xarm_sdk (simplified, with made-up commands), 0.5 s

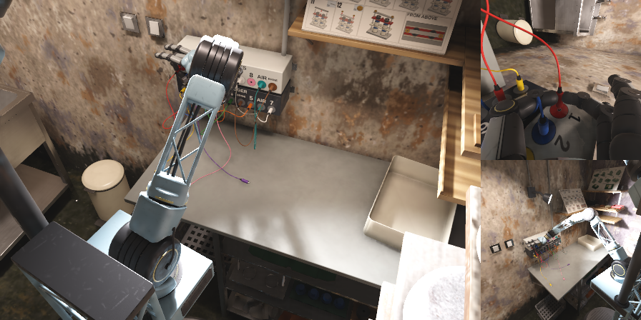R 782 470 350, 4 87 -49, -9 49 87, 4, tips 0 -17 157, 30 95 177, 0 11 160, -30 94 176. Base. Camera -249 -486 1239, 59 37 -72, 52 -85 -2
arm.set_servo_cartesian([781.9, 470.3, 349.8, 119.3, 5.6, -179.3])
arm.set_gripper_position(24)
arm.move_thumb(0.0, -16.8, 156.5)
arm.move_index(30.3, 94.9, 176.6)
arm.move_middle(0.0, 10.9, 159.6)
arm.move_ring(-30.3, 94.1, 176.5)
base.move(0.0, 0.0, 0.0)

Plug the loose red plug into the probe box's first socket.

arm.set_servo_cartesian([790.0, 471.0, 350.8, 119.1, 6.4, -180.1])
arm.set_gripper_position(0)
arm.move_thumb(0.0, 0.7, 146.3)
arm.move_index(30.3, 94.8, 176.7)
arm.move_middle(0.0, -17.4, 139.4)
